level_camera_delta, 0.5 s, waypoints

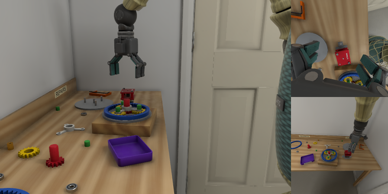R -75 169 989, 0 100 1, 86 0 -52, 111. Camera 295, 0 25 97, 100 0 0

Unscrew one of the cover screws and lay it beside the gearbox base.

R495534499504498498408
